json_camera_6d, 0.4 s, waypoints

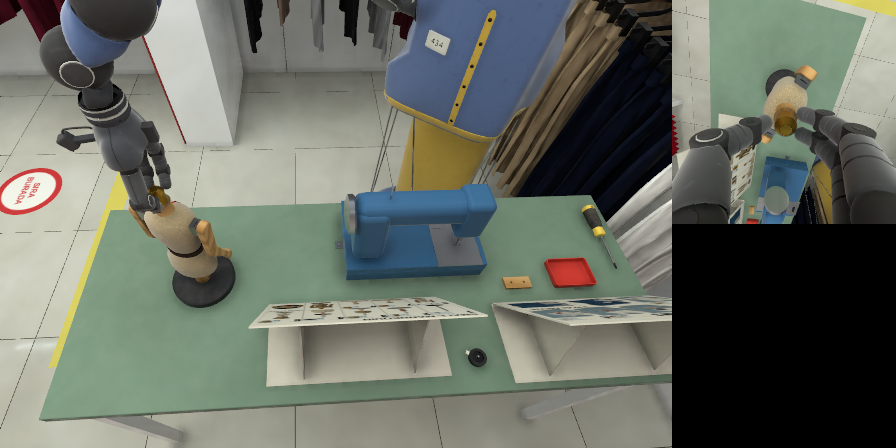R -330 -58 692, -3 57 82, -20 -81 55, 31, tips 0 -27 177, 15 26 178, -15 26 178. Base. Camera 904, 3 -57 -82
{"arm": {"position": [-0.330, -0.058, 0.692], "rotation": [-0.979, 0.147, -0.138, -0.199, -0.811, 0.550], "gripper": 0.031, "thumb": [0.000, -0.027, 0.177], "index": [0.015, 0.026, 0.178], "middle": [-0.015, 0.026, 0.178]}, "base": [0.000, 0.000, 0.000]}

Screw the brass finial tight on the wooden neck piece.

{"arm": {"position": [-0.328, -0.058, 0.692], "rotation": [-0.561, 0.671, -0.485, -0.827, -0.476, 0.298], "gripper": 0.030, "thumb": [0.000, -0.027, 0.177], "index": [0.015, 0.025, 0.178], "middle": [-0.015, 0.025, 0.178]}, "base": [0.000, 0.000, 0.000]}
